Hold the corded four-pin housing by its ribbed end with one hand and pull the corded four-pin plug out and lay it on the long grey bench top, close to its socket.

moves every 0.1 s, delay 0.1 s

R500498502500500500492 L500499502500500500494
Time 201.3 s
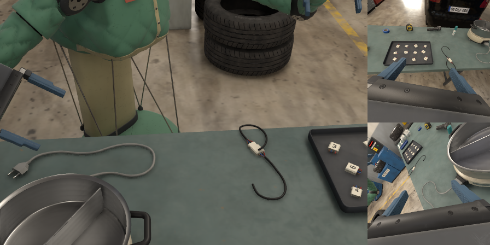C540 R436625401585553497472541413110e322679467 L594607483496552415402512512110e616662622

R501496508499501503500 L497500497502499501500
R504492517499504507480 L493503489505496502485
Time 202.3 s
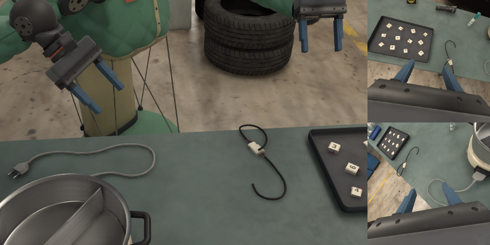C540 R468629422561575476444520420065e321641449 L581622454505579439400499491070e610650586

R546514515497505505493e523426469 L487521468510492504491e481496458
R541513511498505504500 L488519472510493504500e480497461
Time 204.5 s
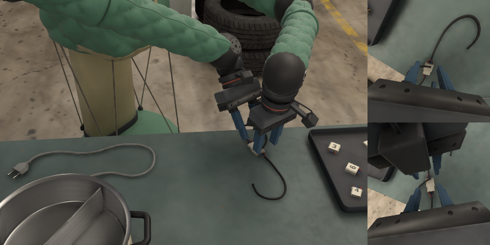C540 R545665434535578448417500444041e424556426 L550666425496600506417500444043e584629543

hold
hold
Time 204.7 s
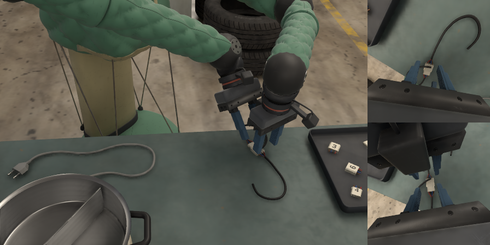C540 R545665434535578448417500444041e424556426 L551666425496600506417500444043e584629543

R499496502 L499497503
hold
L500497502
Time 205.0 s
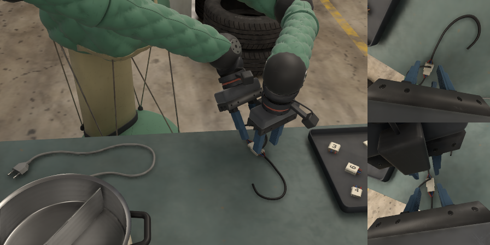C540 R545664434535578448417500444041e423556426 L550666425496600506417500444043e585629544

hold
hold
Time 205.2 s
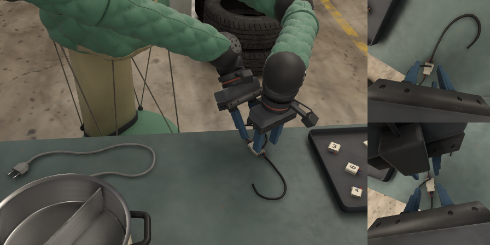C540 R545664434535578448417500444041e423556426 L551666425496600506417500444043e585629543

R500505497500503500494 L497505502500503500497
R501511494500506500500 L495512502500506500500
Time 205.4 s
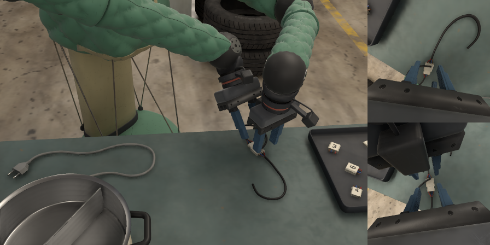C540 R545664434535578448417500444041e423556426 L550666425496600506417500444043e585629543

R502514496500506500500 L496514501500506500500
R501512499 L498511501
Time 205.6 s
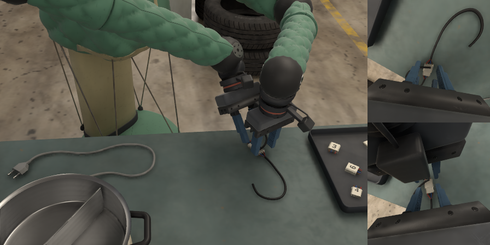C540 R545667432533578446414500448035e425557426 L549669426496600506414500449040e584630543

R500509501 L499508502
R499506501 L499506502
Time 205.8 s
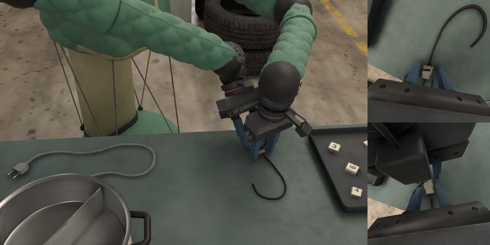C540 R545671432532578446414500450035e428559425 L549672426496600506413500450040e584632543

hold
L500500501
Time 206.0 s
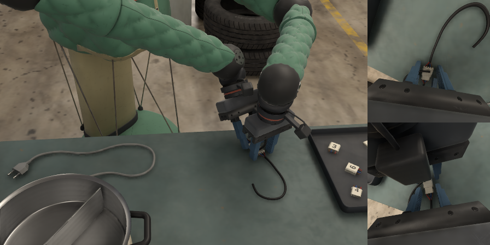C540 R545671432532578446414500450035e428559425 L549673426496600506413500450040e584632544

L500501501500500500460
hold
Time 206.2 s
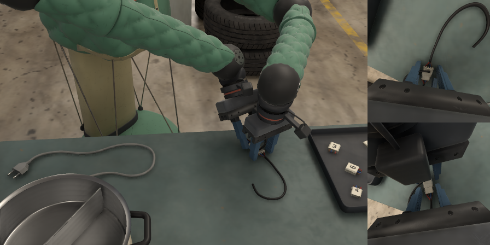C540 R545671432532577445414500450035e428559425 L549673426496600506413500450040e584632544

hold
hold
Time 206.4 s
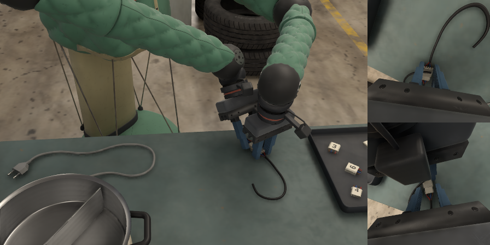C540 R545671432532577445414500450035e428559425 L549673426496600506413500450024e584632544

R500500501500500501465
hold
